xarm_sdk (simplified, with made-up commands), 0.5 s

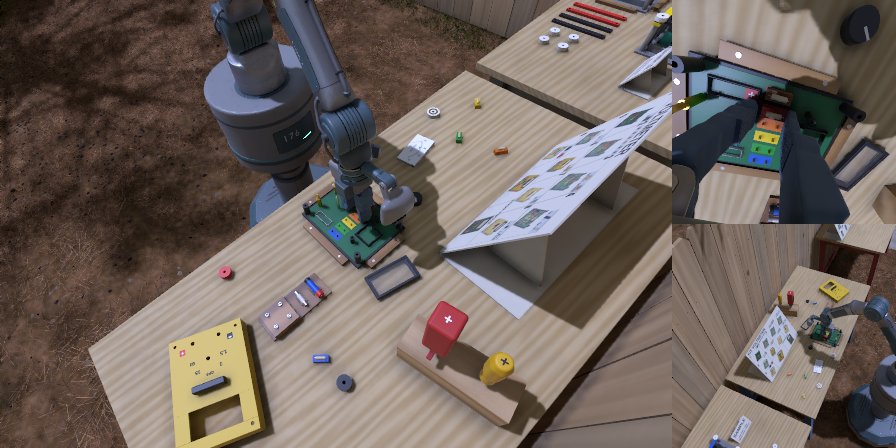R 598 -87 26, 6 0 -100, 100 4 6, 34. Base. Camera 969 -352 697, -49 25 -84, 62 78 -13
arm.set_servo_cartesian([597.8, -87.2, 26.3, 176.3, 0.0, 92.1])
arm.set_gripper_position(324)
base.move(0.0, 0.0, 0.0)

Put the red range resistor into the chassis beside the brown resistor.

arm.set_servo_cartesian([598.9, -87.0, 38.6, 176.1, 0.1, 92.1])
arm.set_gripper_position(319)
